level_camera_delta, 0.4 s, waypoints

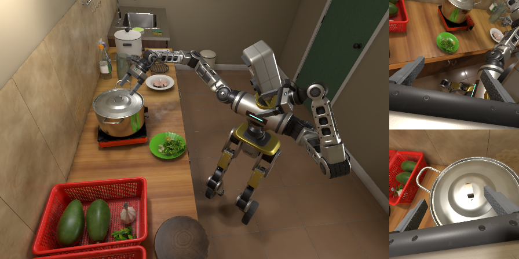R -301 690 1023, -56 65 -51, -61 10 79, 110. L 323 539 749, -69 63 36, 34 -16 93, 110. Camera 1844, 6 68 73, 100 -9 0

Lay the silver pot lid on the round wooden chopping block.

R493513524512505501500 L500500500
